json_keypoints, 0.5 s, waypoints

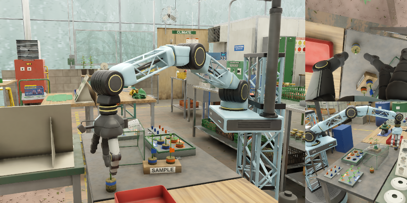R 684 669 96, 0 0 -100, 41 -91 0, 45, tips 0 -35 176, 30 125 157, 0 33 178, -30 124 157. Base. Camera 549 1517 451, -1 -99 -16, -100 1 -1
{"arm": {"points": [684.4, 669.0, 216.0, 670.7, 698.6, 96.0, 697.5, 639.2, 96.0], "thumb": [0.0, -35.2, 176.2], "index": [30.3, 124.8, 156.7], "middle": [0.0, 33.2, 178.5], "ring": [-30.3, 124.4, 156.9]}, "base": [0.0, 0.0, 0.000]}

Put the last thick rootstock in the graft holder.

{"arm": {"points": [684.6, 669.8, 169.9, 671.2, 698.5, 49.9, 697.2, 640.8, 49.9], "thumb": [0.0, -34.3, 176.2], "index": [30.3, 124.8, 157.1], "middle": [0.0, 32.8, 178.4], "ring": [-30.3, 124.1, 157.1]}, "base": [0.1, 0.0, 0.000]}
